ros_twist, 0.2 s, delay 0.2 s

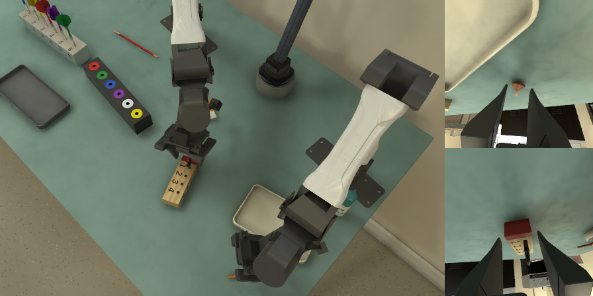R 329 42 33, 47 25 -85, -48 87 0, 58. L 388 332 22, 48 -26 -84, 58 81 8, 36. Camera 559 419 861, -32 -37 -87, -75 66 0

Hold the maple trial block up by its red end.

right_twist: {linear: {x: 0.007, y: 0.001, z: -0.028}, angular: {x: -0.01, y: 0.00, z: -0.02}}
right_gripper: {position: 0.058}
left_twist: {linear: {x: 0.000, y: 0.000, z: 0.000}, angular: {x: 0.00, y: 0.00, z: 0.00}}
left_gripper: {position: 0.036}
